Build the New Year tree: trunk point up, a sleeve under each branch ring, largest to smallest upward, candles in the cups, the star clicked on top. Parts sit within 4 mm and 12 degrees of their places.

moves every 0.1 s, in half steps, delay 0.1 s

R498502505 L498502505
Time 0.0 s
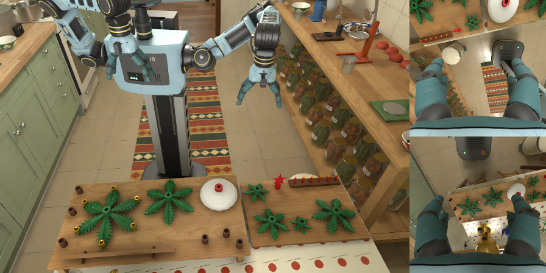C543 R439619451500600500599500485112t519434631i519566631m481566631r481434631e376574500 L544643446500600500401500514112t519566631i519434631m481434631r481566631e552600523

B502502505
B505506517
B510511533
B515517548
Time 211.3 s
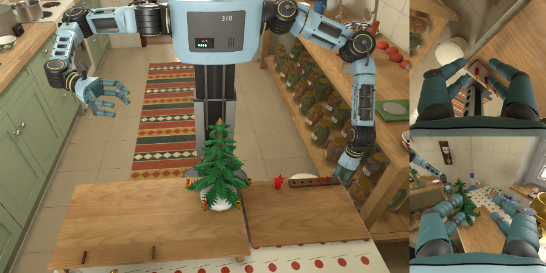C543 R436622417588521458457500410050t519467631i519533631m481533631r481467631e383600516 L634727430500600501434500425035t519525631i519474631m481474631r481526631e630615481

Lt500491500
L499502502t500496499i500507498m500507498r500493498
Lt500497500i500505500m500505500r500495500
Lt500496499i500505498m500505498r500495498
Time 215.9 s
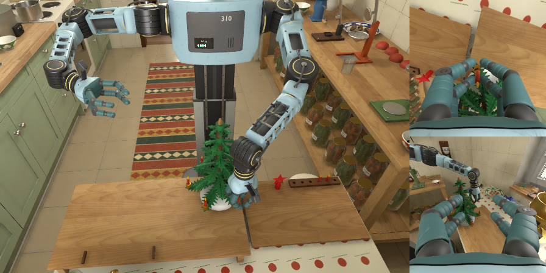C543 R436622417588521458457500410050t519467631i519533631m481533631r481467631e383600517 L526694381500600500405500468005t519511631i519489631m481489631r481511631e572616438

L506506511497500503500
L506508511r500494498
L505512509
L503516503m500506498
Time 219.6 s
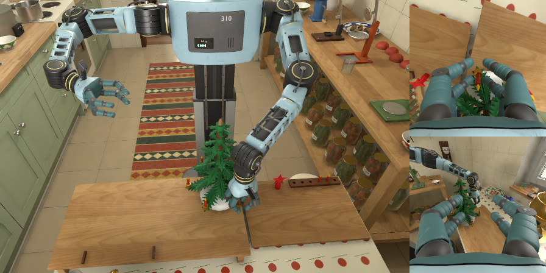C543 R436622417588521458457500410050t519467631i519533631m481533631r481467631e383600517 L526701382499600499405499468018t519518631i519484631m481483631r481517631e572619440

Lt500501500
hold
hold
hold
hold
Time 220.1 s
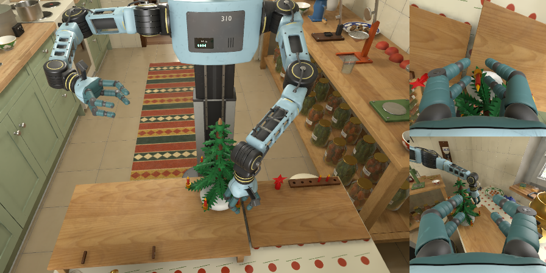C543 R436622417588521458457500410050t519467631i519533631m481533631r481467631e383600517 L526701382499600499405499468024t519520631i519480631m481480631r481520631e572619440

L508486488t500512500i500488500m500489500r500512500
L516472474t500516500i500484500m500484500r500516500
L534458465500510500500
L552456469500524500500
L569474494500542500500e552480497
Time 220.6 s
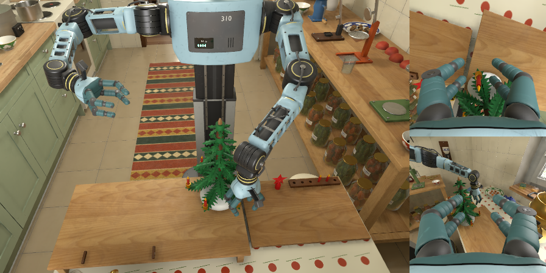C543 R435622417588521458457500410050t519467631i519533631m481533631r481467631e383600517 L528697379499600499405499469050t519533631i519468631m481468631r481532631e571618439

L578498527500558500500
L582518551500568500500
L582524561500572500500
L580526565500572500500
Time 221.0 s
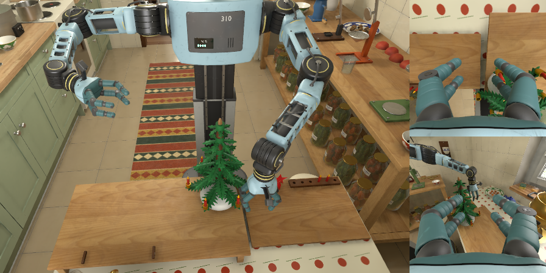C543 R436622417588521458457500410050t519467631i519533631m481533631r481467631e383600517 L543695382499600499400499506055t519536631i519464631m481464631r481535631e589615442

L580526565501574498500
L580526565503574499500e577492537
L582526566503572499500
L583526569502572501500
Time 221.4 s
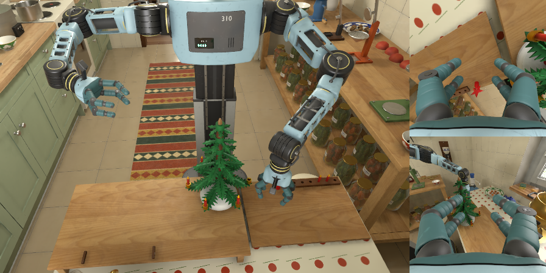C543 R436622417588520458457500410050t519467631i519533631m481533631r481467631e383600517 L555699391499600499411500545055t519536631i519464631m481464631r481535631e601615447

L585526569500572500500
L585524569500572500500
L585526569501572498500
L585526569503572499500
